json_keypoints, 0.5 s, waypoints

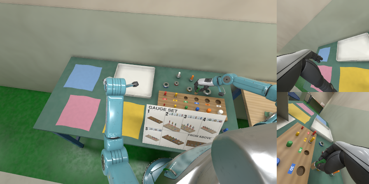R 392 -458 949, 6 3 -100, 90 43 6, 5, tips 16 37 124, 21 59 125, 4 55 126. L 559 83 1191, 0 0 -100, -100 0 0, 96, tips 15 12 123, 21 -106 124, 4 -106 125. Base. Camera 159 185 1834, 44 -27 -86, -55 -83 -2
{"right": {"points": [384.7, -461.5, 1068.7, 380.5, -463.7, 948.1, 402.8, -453.2, 949.7], "thumb": [15.6, 37.4, 123.9], "index": [20.9, 59.1, 124.9], "middle": [4.3, 55.2, 125.6]}, "left": {"points": [559.0, 83.1, 1311.1, 500.9, 83.1, 1191.2, 616.9, 83.1, 1191.1], "thumb": [15.1, 12.0, 123.1], "index": [21.2, -105.6, 124.2], "middle": [4.1, -106.2, 125.3]}, "base": [0.0, 0.0, 0.000]}

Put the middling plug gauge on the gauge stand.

{"right": {"points": [403.9, -394.9, 1060.1, 402.5, -396.5, 939.7, 417.6, -383.5, 941.1], "thumb": [16.4, 50.1, 119.7], "index": [20.5, 50.6, 121.9], "middle": [4.4, 50.6, 123.5]}, "left": {"points": [558.9, 83.3, 1311.1, 500.8, 83.4, 1191.2, 616.8, 83.3, 1191.0]}, "base": [0.1, 0.1, 0.000]}
